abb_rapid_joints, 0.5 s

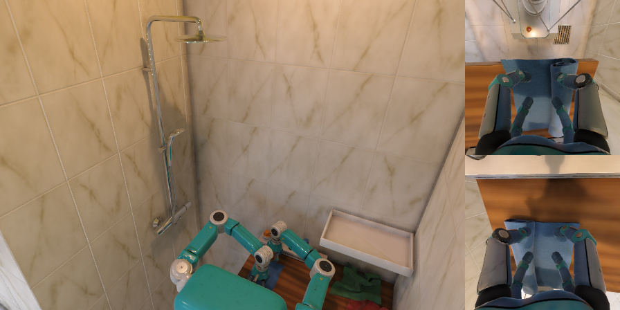R joints 89 25 -62 79 -93 93 26, 495 -5 68, 1 11 -99, -70 -71 -9, 50, tips 0 -32 123, 31 0 123, 0 32 123, -32 0 123. L joints 105 23 -77 111 -78 88 -117, 300 -6 68, 0 10 -100, -70 71 7, 50, tips 0 32 123, 32 0 123, 0 -32 123, -32 0 123. Torso joints 331. Base. Camera -615 -357 1357, 77 42 -49, 47 -88 0
T_ROB_R: MoveAbsJ [89.3,24.6,-61.8,78.7,-93.3,93.4,25.6], vmax, fine, tool0;
T_ROB_R: g_MoveTo 50.2;
T_ROB_R: Set_thumb [0.0,-32.0,123.1];
T_ROB_R: Set_index [31.5,0.0,123.0];
T_ROB_R: Set_middle [0.0,31.6,123.1];
T_ROB_R: Set_ring [-31.7,0.0,123.1];
T_ROB_L: MoveAbsJ [105.4,23.2,-77.2,111.2,-78.4,87.8,-116.8], vmax, fine, tool0;
T_ROB_L: g_MoveTo 50.0;
T_ROB_L: Set_thumb [0.0,31.5,123.1];
T_ROB_L: Set_index [31.6,0.0,122.9];
T_ROB_L: Set_middle [0.0,-31.9,122.9];
T_ROB_L: Set_ring [-31.6,0.0,123.0];
Set_torso [331.1];
Set_base [0.0,0.0,0.0];

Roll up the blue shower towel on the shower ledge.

T_ROB_R: MoveAbsJ [97.5,11.8,-68.6,61.8,-94.3,101.6,23.5], vmax, fine, tool0;
T_ROB_R: g_MoveTo 50.6;
T_ROB_R: Set_thumb [0.0,-32.2,123.1];
T_ROB_R: Set_index [31.7,0.0,122.9];
T_ROB_R: Set_middle [0.0,31.9,123.2];
T_ROB_R: Set_ring [-32.3,0.0,123.1];
T_ROB_L: MoveAbsJ [97.5,36.3,-73.8,125.2,-86.2,77.8,-116.3], vmax, fine, tool0;
T_ROB_L: g_MoveTo 50.5;
T_ROB_L: Set_thumb [0.0,31.7,123.0];
T_ROB_L: Set_index [32.0,0.0,122.8];
T_ROB_L: Set_middle [0.0,-32.2,122.8];
T_ROB_L: Set_ring [-32.3,0.0,123.0];
